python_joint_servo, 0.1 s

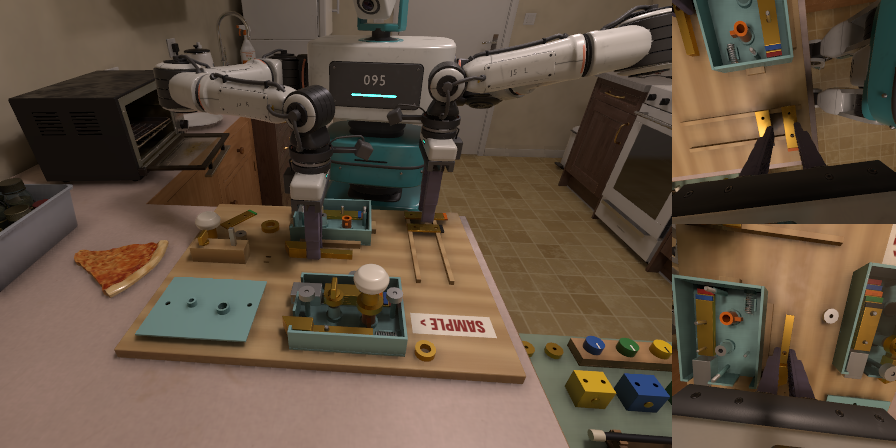R joints 95 22 -92 95 95 -90 -24, 449 -61 934, 0 0 -100, 99 12 0, 14. L joints 118 42 -108 137 105 -77 8, 288 141 950, 0 0 -100, -99 -14 0, 37. Torso joints 342. Base. Camera 968 95 1331, -83 -18 -53, -22 98 0
right.servo_j([1.660, 0.390, -1.602, 1.665, 1.655, -1.570, -0.414])
right.gripper.move(0.014)
left.servo_j([2.051, 0.735, -1.878, 2.390, 1.837, -1.335, 0.140])
left.gripper.move(0.037)
torso.move(0.342)
base.move(0.000, 0.000, 0.000)

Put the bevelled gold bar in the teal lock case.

right.servo_j([1.696, 0.403, -1.568, 1.690, 1.691, -1.611, -0.398])
right.gripper.move(0.008)
